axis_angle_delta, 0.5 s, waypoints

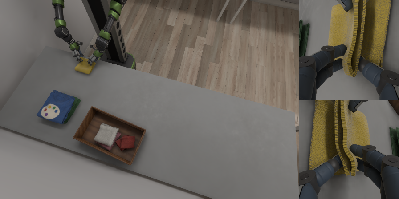R 354 -31 822, 64 53 -56, 66 0 75, 2, tips 0 -9 146, 12 9 147, -12 10 147. L 356 65 821, 64 -53 -56, -66 0 -75, 3, tips 0 8 146, 12 -11 147, -12 -13 147. Base. Camera 887 732 1835, -33 -9 -94, -28 96 1

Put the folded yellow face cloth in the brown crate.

right position: 0.6 0.0 0.4; gripper: 3.9; thumb: 0.0 -1.9 0.0; index: 0.0 1.8 0.0; middle: 0.0 1.8 -0.1
left position: 0.5 0.0 0.4; gripper: 3.9; thumb: 0.0 2.1 0.0; index: 0.0 -1.6 -0.1; middle: 0.0 -1.5 -0.1
base: 0.0 0.0 0.0
